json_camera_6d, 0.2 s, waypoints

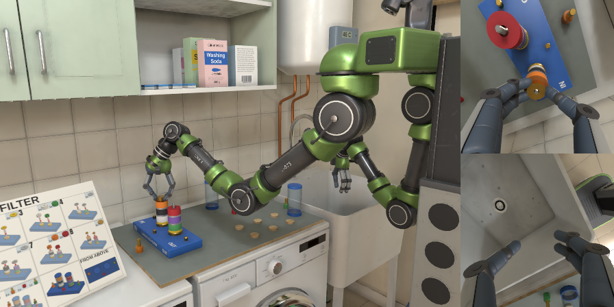R 477 145 1481, 3 98 21, 14 20 -97, 52, tips 0 -35 145, 12 34 147, -12 34 146. L -249 152 1222, 3 98 21, -100 4 -7, 19, tips 0 19 144, 12 -17 146, -12 -17 146. Base. Camera 546, -3 -98 -21
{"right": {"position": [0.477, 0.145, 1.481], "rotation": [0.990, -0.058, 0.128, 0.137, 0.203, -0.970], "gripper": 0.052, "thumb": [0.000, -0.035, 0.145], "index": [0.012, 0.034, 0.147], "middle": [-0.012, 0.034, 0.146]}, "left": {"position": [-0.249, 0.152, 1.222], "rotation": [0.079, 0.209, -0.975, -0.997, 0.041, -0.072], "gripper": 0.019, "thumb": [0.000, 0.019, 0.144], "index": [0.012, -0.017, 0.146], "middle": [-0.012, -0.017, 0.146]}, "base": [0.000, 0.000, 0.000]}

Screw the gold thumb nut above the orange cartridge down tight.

{"right": {"position": [0.476, 0.145, 1.482], "rotation": [0.990, -0.061, 0.128, 0.137, 0.203, -0.969], "gripper": 0.052, "thumb": [0.000, -0.035, 0.145], "index": [0.012, 0.035, 0.147], "middle": [-0.012, 0.035, 0.146]}, "left": {"position": [-0.249, 0.150, 1.224], "rotation": [-0.275, 0.206, -0.939, -0.961, -0.035, 0.274], "gripper": 0.003, "thumb": [0.000, -0.014, 0.127], "index": [0.012, 0.012, 0.133], "middle": [-0.012, 0.007, 0.134]}, "base": [0.000, 0.000, 0.000]}
